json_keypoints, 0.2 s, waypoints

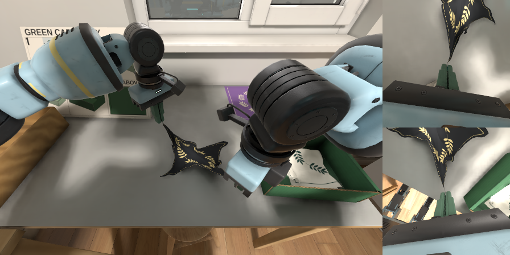R 372 -108 854, 1 0 -100, 71 -70 1, 2. L 578 100 852, 0 0 -100, -71 70 0, 2. Base. Head 0 46. Camera 240 0 1156, 70 0 -72, 0 -100 0
{"right": {"points": [371.0, -107.3, 973.6, 364.0, -99.9, 853.5, 379.4, -115.2, 853.6]}, "left": {"points": [577.1, 99.4, 971.8, 569.8, 107.4, 851.8, 585.2, 92.1, 851.8]}, "base": [0.0, 0.0, 0.000], "head": [-0.001, 0.799]}

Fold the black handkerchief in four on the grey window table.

{"right": {"points": [371.0, -107.1, 996.6, 364.6, -100.5, 876.5, 378.8, -114.6, 876.6]}, "left": {"points": [576.2, 99.3, 994.8, 568.7, 107.5, 874.8, 584.4, 92.0, 874.8]}, "base": [0.0, -0.1, 0.000]}
